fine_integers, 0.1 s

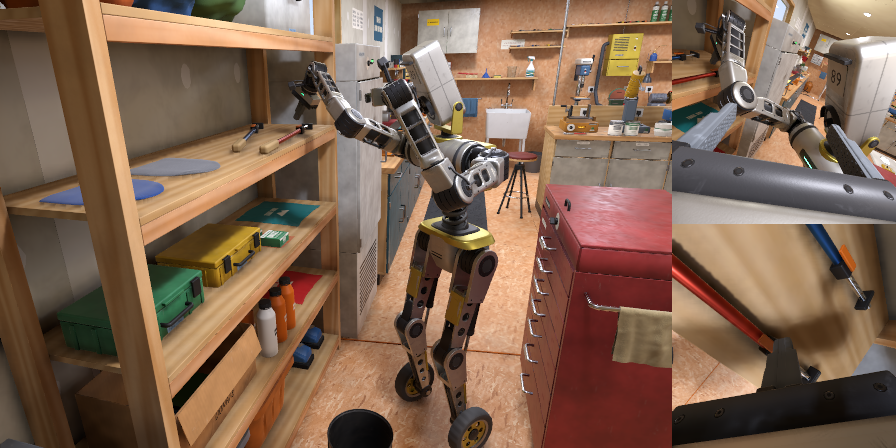R 371 -521 1335, 22 -50 -84, 29 -78 55, 0. L 334 60 1445, -48 -87 -7, -87 47 13, 110. Camera 1120 1172 1539, -45 -83 -34, -88 48 -2
37062,-52086,133480,25274,4673,1787,0,33380,5988,144515,9522,-13972,7158,11000

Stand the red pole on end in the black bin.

38455,-51049,134054,24760,4807,-93,19,33422,6007,144522,9516,-13968,7153,11000
